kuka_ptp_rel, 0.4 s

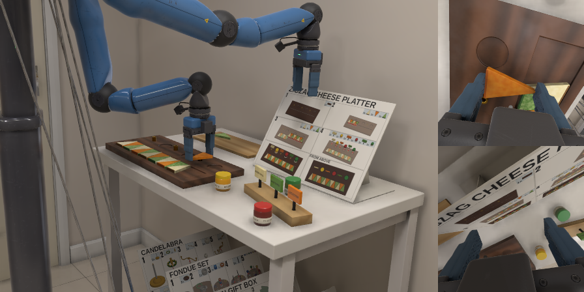R joints -15 64 40 0 -103 15, 716 -44 272, 0 0 -100, 0 -100 0, 94. L joints -29 3 105 0 -107 -38, 403 38 61, 1 0 -100, -92 -39 -1, 72. Torso joints 782. Base. Camera -23 -1486 520, 30 92 -26, 95 -30 2

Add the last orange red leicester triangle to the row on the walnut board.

R: PTP_REL {A1 -0.01, A2 0.06, A3 -0.15, A4 0.00, A5 0.08, A6 0.01}
L: PTP_REL {A1 -8.53, A2 -3.45, A3 3.23, A4 0.29, A5 0.37, A6 5.93}
L: GRIP(70.9)
